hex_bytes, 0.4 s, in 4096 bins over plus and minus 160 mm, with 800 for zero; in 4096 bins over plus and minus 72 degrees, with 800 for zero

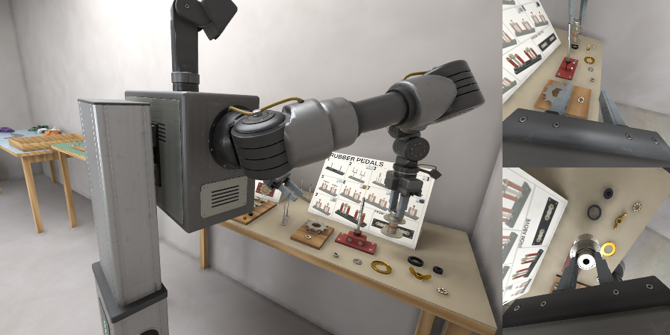R 481 326 723, 0 100 0, 6 0 -100, 31. L 179 326 825, 73 50 -46, -53 0 -85, 50. Base. Camera 488, 1 27 96, 100 -5 0

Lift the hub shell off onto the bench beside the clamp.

7FD802B06800800800D2E8008008008008008008C2800800800
